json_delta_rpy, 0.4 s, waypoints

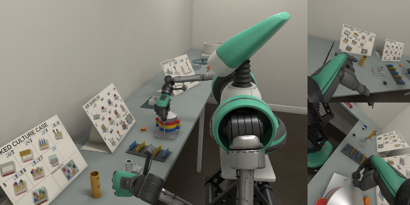R 370 -456 131, 1 0 -100, 28 96 1, 15, tips 15 26 125, 15 68 125, 7 43 74, -10 40 66, -21 39 59. L 378 284 242, 0 -82 -57, -100 1 -1, 68, tips 15 9 124, 15 -103 125, 6 -44 74, -10 -40 66, -21 -39 60. Base. Camera 154 1067 828, 17 -92 -36, -98 -18 -1

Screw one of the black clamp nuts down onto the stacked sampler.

{"right": {"position": {"x": 1.6, "y": -0.9, "z": 2.2}, "rotation": {"roll": -0.4, "pitch": -0.5, "yaw": 11.4}, "grip": 0.00, "thumb": {"thumb_x": 3.3, "thumb_y": 34.6, "thumb_z": -13.6}, "index": {"index_x": 5.2, "index_y": -32.8, "index_z": -13.1}, "middle": {"middle_x": 0.0, "middle_y": 0.0, "middle_z": -3.0}, "ring": {"ring_x": 0.0, "ring_y": 0.0, "ring_z": -3.0}, "little": {"little_x": 1.0, "little_y": 0.3, "little_z": -3.2}}, "left": {"position": {"x": -0.5, "y": 0.3, "z": 0.0}, "grip": 0.70, "thumb": {"thumb_x": -0.1, "thumb_y": 0.1, "thumb_z": 0.3}, "index": {"index_x": -0.1, "index_y": 0.0, "index_z": 0.0}, "middle": {"middle_x": 0.0, "middle_y": 0.2, "middle_z": -0.4}, "ring": {"ring_x": -0.1, "ring_y": -0.1, "ring_z": -0.1}, "little": {"little_x": -0.4, "little_y": 0.1, "little_z": 0.1}}, "base": {"forward": -0.2, "left": 0.0, "turn_left": 0.0}}
